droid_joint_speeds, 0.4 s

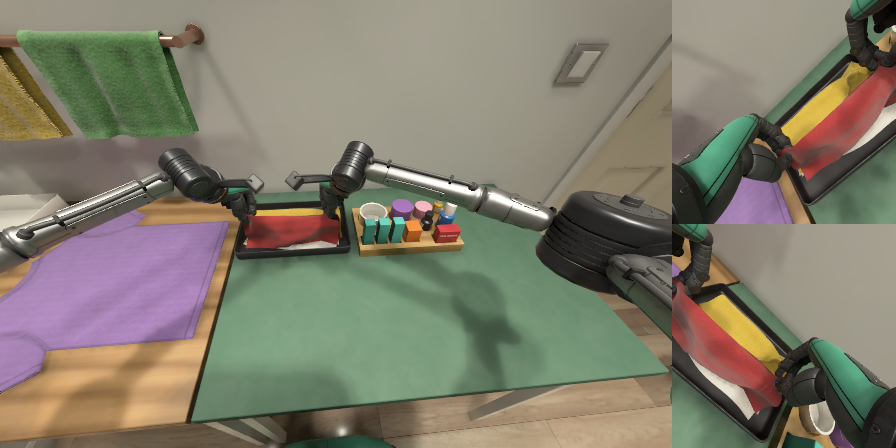R joints 82 28 -82 87 47 -65 54, 614 -38 864, 0 0 -100, 98 18 0, 0, tips 16 43 122, 23 57 125, 5 54 123, -10 43 56, -22 42 51. L joints 76 47 -74 96 51 -62 43, 604 168 865, -1 1 -100, -99 16 1, 0, tips 16 -44 122, 24 -57 125, 6 -54 124, -10 -43 56, -22 -42 51. Torso joints 226. Base. Head -5 36. Camera 150 -8 1280, 71 -7 -70, -9 -100 1

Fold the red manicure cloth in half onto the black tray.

[-0.02, -0.05, -0.01, -0.13, -0.01, 0.07, -0.05, 1.00, 0.000, 0.000, 0.000, 0.000, 0.000, 0.000, 0.000, 0.000, 0.000, 0.000, 0.000, 0.000, 0.000, 0.000, 0.000, 0.03, -0.06, -0.09, -0.15, 0.01, 0.10, -0.02, 1.00, 0.000, 0.000, 0.000, 0.000, 0.000, 0.000, 0.000, 0.000, 0.000, 0.000, 0.000, 0.000, 0.000, 0.000, 0.000, -0.001, 0.000, 0.000, 0.000, 0.00, 0.00]
